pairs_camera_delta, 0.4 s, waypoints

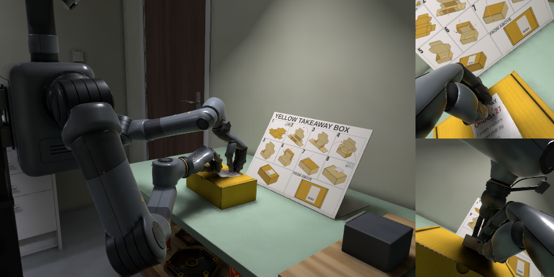R 14 96 1088, 46 47 75, 56 -81 17, 0, tips 17 38 123, 24 51 124, 6 52 123, -13 48 121. L 93 105 1126, -11 99 6, -85 -6 -52, 5, tips 17 -36 124, 24 -58 125, 6 -57 124, -14 -58 121. Base. Camera 1261, 2 -97 -23

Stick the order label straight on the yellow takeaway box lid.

R: position x=+0 y=+0 z=+0 thumb thumb_x=+1 thumb_y=+7 thumb_z=-2 index index_x=+0 index_y=-5 index_z=-2 middle middle_x=+0 middle_y=-4 middle_z=-2 ring ring_x=+0 ring_y=+0 ring_z=+0 | L: position x=+0 y=+9 z=+3 rotation rx=-0.2 ry=-0.5 rz=+0.2 grip=+1 thumb thumb_x=+0 thumb_y=+0 thumb_z=+0 index index_x=+0 index_y=-1 index_z=+0 middle middle_x=+0 middle_y=-1 middle_z=+1 ring ring_x=+0 ring_y=+0 ring_z=+0 | base forward=+0 left=+0 turn_left=+0.0
